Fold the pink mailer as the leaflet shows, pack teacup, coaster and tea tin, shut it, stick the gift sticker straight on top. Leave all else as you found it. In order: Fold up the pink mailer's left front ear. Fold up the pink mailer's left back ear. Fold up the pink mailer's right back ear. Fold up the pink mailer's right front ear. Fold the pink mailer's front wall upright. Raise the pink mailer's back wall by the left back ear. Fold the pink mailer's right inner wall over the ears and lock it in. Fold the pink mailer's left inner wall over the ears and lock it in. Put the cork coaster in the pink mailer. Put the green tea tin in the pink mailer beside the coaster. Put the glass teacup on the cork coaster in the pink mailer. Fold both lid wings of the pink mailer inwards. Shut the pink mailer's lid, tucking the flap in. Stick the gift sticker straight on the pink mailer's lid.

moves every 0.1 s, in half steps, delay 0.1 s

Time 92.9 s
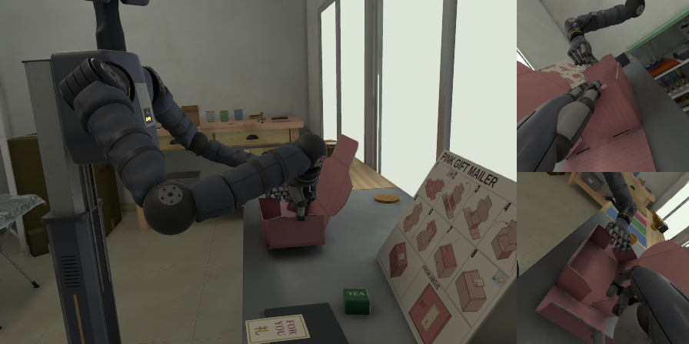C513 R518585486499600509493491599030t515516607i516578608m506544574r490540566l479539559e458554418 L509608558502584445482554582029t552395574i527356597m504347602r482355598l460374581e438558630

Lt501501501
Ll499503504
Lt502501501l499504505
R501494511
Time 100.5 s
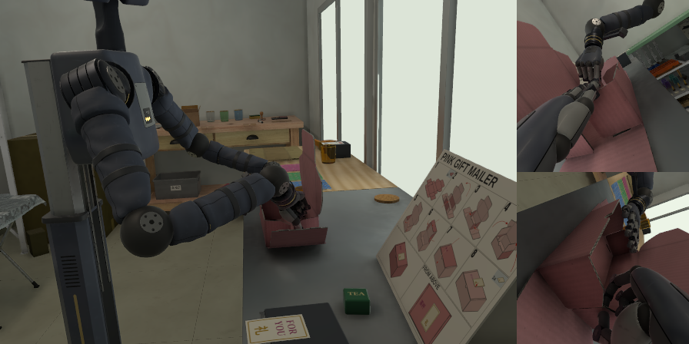C513 R523600502547588509494493600000t517539605i520553607m507544563r490542556l478542551e445566423 L510609557501583444481555581028t550394574i527356597m504347602r482355598l461376584e438559629

R502492501t499499500i499501500
R500466500500500503500t500498500i500502500 Lt503504505
R497448497500500506500t500493502i499508500m500499504r500498502l500499501 L496522502t501504505
R498444493501500508500t500491500i498512500m500500506r500498506l501498505 Lt502505505l500502503
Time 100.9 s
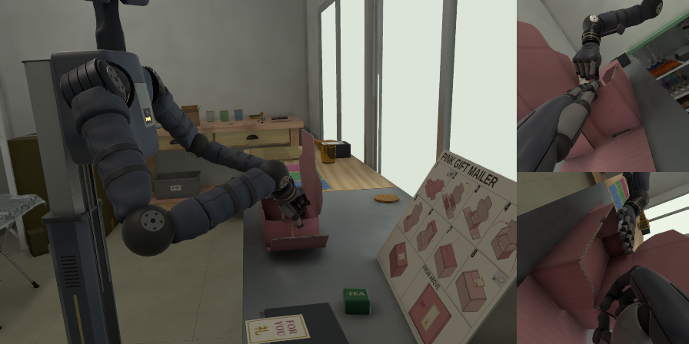C513 R522596502545589509494493600000t517536605i519556607m507544563r490542556l478542551e446565423 L510609556501583444482555581027t549394574i527356597m504347602r482355598l461376584e438559629

R496444486502500510500t501494501i499507501m500500506l500498504 Lt505505505
R495444475507498511500t500492500i499508500m500500506l501498504
R496448465510498513500t500493500i499506500m500500505r500500502l501498503 Lt505504504l500504505
R495450462511498515500t499492501i499507500r500500502 Ll500505505
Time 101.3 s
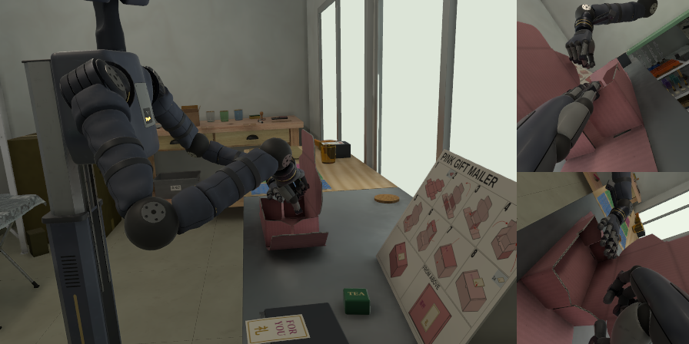C513 R521583497539591513494489599015t517526606i517568607m507544571r490540562l479539556e449561419 L510609556502583444482555581028t550395575i527356597m504347602r482355598l460375584e438559629

R496456455511496515500t499494500i499505500r500500502l500500502 Lt504504503l500505505
R499466442512494513500t500496500r500500502e489482473
R501478428514494512500t500498500i500502500r500500502e479484472 Lt504503503l500501501
R500488413515492513500m499500501l500500501
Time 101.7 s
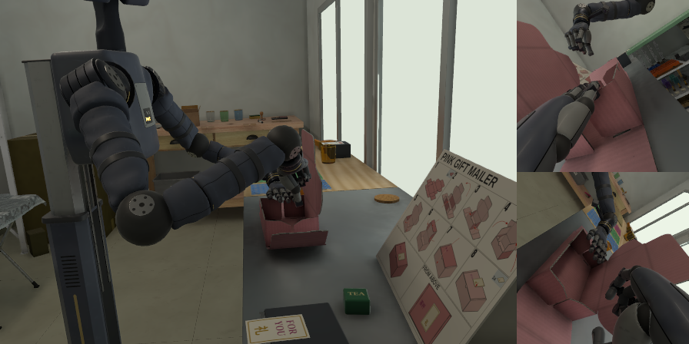C513 R519574486529593522492479597025t516519606i516574607m507544574r490540565l479539558e448556412 L510609556501583444482555581028t549395574i527356597m504347602r482355598l461379587e438559629

R502494402518490513500 Lt503503504
R504500396519488511500 Ll499501501
R503502416516490509500
R502502460 Lt502503504
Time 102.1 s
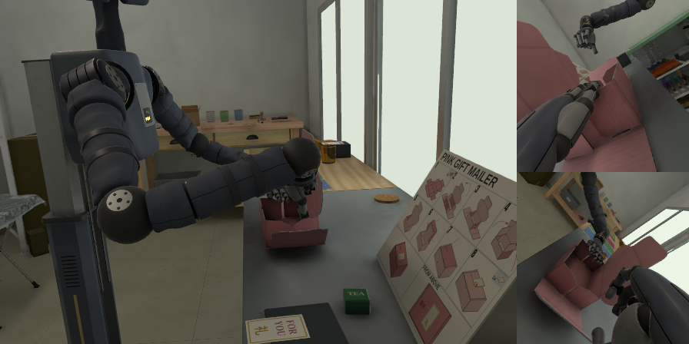C513 R519573465519591537487465593026t516519606i516575607m506544574r490540566l479539559e443552406 L510609556501583444481555581028t549394574i527356597m504347602r482355598l460378585e438559629

hold
hold
hold
R503502500
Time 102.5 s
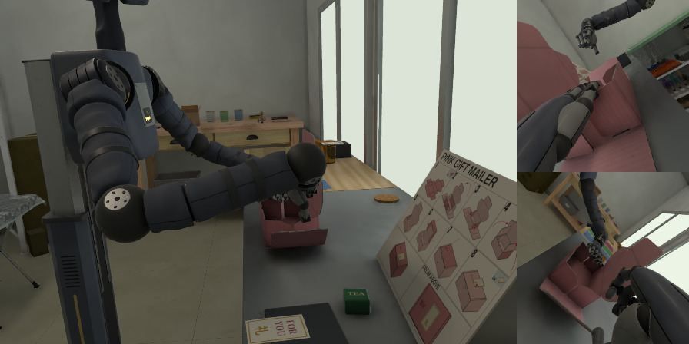C513 R519573462517591539486463592026t516519606i516575607m506544574r490540566l479539559e443551405 L510609556501583444481555581027t549394574i527356597m504347602r482355598l460377585e438559629

Lt502503504
Rt501499503i499503505m500500503r500500501
Rt501492512i500512514m500501518r500498510l500500502
Rt501481517i501523516m499520540r498508536l501500524 Ll501502502
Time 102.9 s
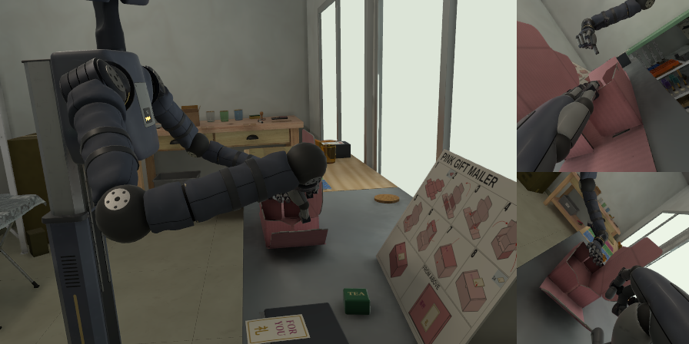C513 R519573462517591539486463592028t517518609i516578611m506544577r490540567l479538559e443551405 L510609556501583444482555581027t549394574i527356597m504347602r482355598l460377585e438559629

Rt499474513i504523510m498553545r497544553l498521546
Rt500479504i505513503m499553529r496561542l492557541 Ll501502503
Rt498489499i504504500r498553517l492560518 Ll500501502
Rt498495499i502503499m500518500r501524500l495541496 Ll500501502
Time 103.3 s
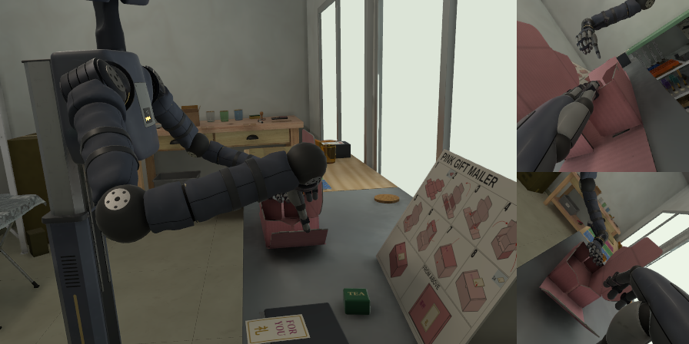C513 R519573462517591539486463592093t517491624i520603625m504594626r486588624l474577610e443551405 L510609556501583444482555581027t549394574i527356597m504347602r482355598l460377585e438559629

Rr501512498l500514494
Rl501507496 Lt501503505
Ll500502502
R503504500t500503501i500497501m500497500r500498500l500502499
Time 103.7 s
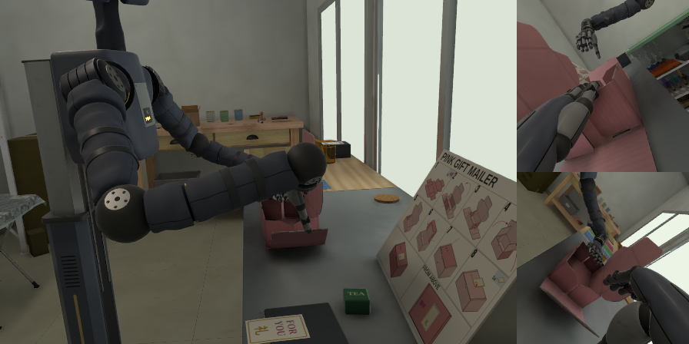C513 R519573462517591539486463592096t515488623i521606624m504606626r487607622l473601604e443551405 L510609556502583444482555581027t549394574i527356597m504347602r482355598l460376584e438559629

R502522488502500501500t500504501i500495502m500499500 Lt502503504l500502503
R503542474t500502500i500495501m500498499l500498501 Lt503504504l500502503
R503552466504500501500t500503501m500501500r500496500 Lt504504504
R504554464t500510502i500495501m500498500r500493500l500496502 Lt506505504l500503503
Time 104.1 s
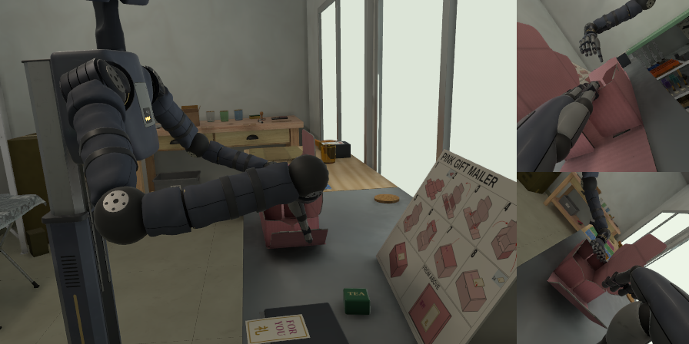C513 R519579458517590540487462592096t515491624i521600626m504604625r487604622l473601604e442552406 L510609556502583444482555581028t549394575i527356597m504347602r482355598l460375583e438559629

R504554467503498500500t500505501i500498500m500497500r500499500l499501500 Lt505504504l501504504
R503554469503498500500t500504500i500496500m500492500r500496500l500499500
R505552473504500501500m500495500r500496500l500498501 Ll500504504
R504550480504498501500t500502499i500497499m500495500l500495502 Lt503503503l500503503
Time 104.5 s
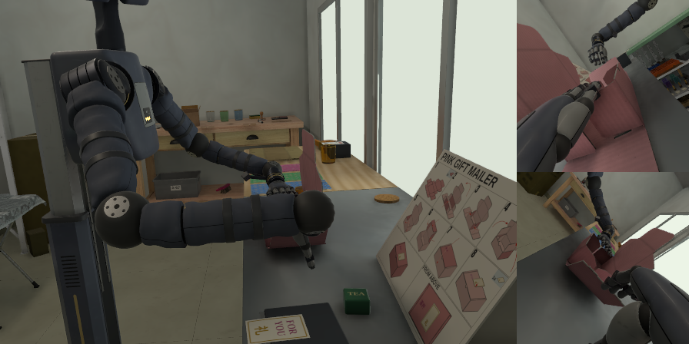C513 R520591450516589543486459590085t515498625i521596626m504599625r487598622l473598606e442554407 L510608556503583444482555581029t551395575i527356597m504347602r482355598l461377585e438559629

R503548515510496501500t500503500i500496500m500495500r500496500l500496502 L493524502l499503502
R502542554520496501500t500504500i500495500m500495500r500496500l500497501 Lt502502502
R499506575524496502500t500504500m500495500r500496500 L493522502
R501468579523496501500t500505500m500499500r500496500l500499501 L493520502t501501502l500502501
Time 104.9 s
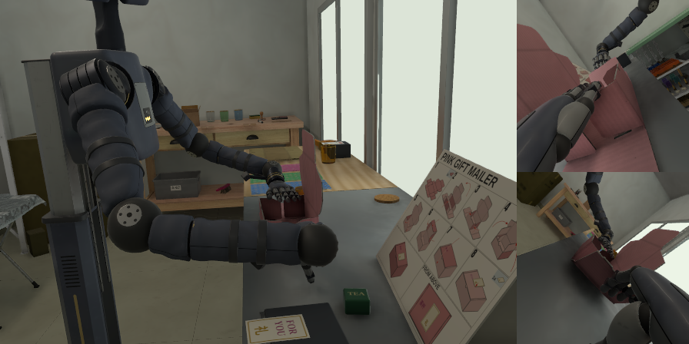C513 R519599457514583554484448584075t515501625i521591625m504593625r487593622l473592608e444559413 L510608556503583444483555582029t551396575i527356597m504347602r482355598l460377586e438559629

R500456584520496501500t500501500i500498500m500498500r500498500 Lt501501501l500502501
R496464591514496502500t500503500i500498500m500498500r500498500l500498501e502518523 Ll500502500
R498468595510498501500t501510500i500494500m500496500e500516521 Ll500501499
R498468595t501513500i500493500m500496500r500498500 Lt501501502l500500498
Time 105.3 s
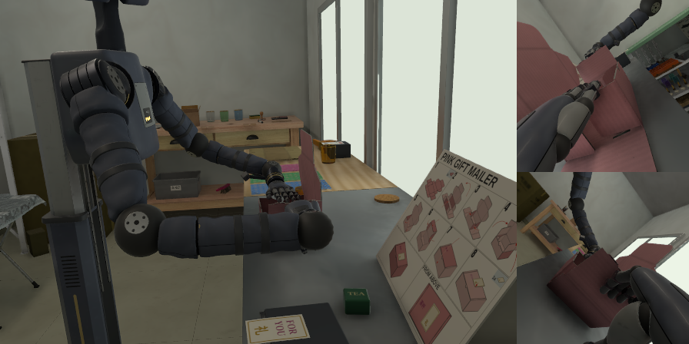C513 R518590476512576564482438576068t515505625i521588625m504589625r488590622l473590609e444564419 L509609556502583445482555582027t549394574i527356597m504347602r482355598l460378586e438559629

R494478600t500499500i500501500m500501500 Lt501502503
R494488597 Ll501498496
R497494563 Lt502503503l501500500
Ri500503500 Lt503503504l501501502
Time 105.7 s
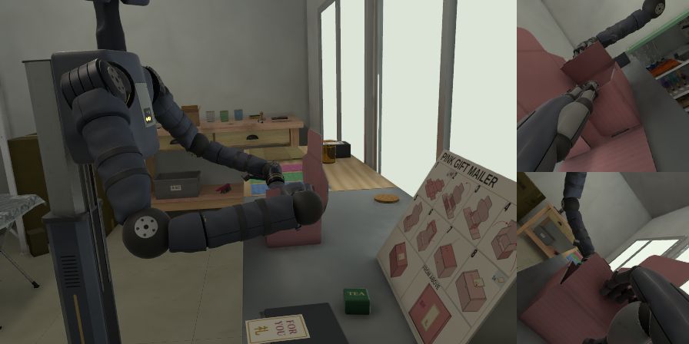C513 R517586497512575565482437575064t515508625i521586626m504587625r488588622l473590609e445568426 L509609557501583445481554582027t547393573i527356597m504347602r482355598l460377582e438559629

Ri500503500 Lt503503504
hold
Ll500501503
R502500501
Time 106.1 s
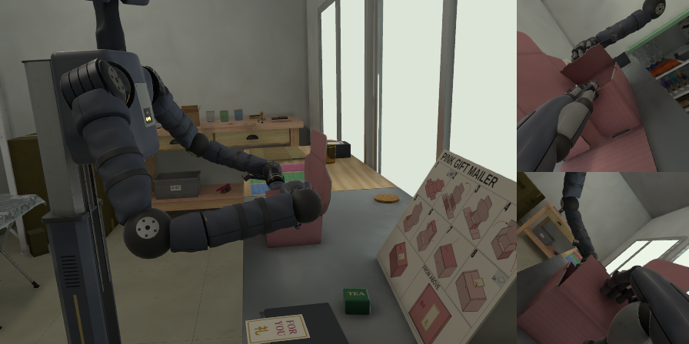C513 R517586497512575566482437575066t515507625i521588626m504588625r488588622l473590609e445568427 L509609556501583445481554582027t548394574i527356597m504347602r482355598l460377583e438559629

Ll500502503
R502500501
Ll500503503
Ri500500499
hold
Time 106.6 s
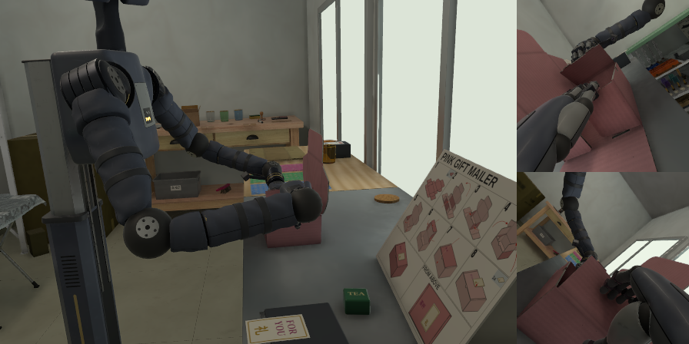C513 R517585498512575566482437575066t515507625i521589626m504588625r488588622l473590609e445568427 L509609556501583445482555582027t548394574i527356597m504347602r482355598l461377585e438559629

R500502500 Ll499502502
hold
R501506511494500500500i500497501r500497500l500497500
R502518535487500500500t500507500i500493501m500498500
R501524548480502499500t501515499i500490500m500496500r500497500l500498500 L496516502503500503500
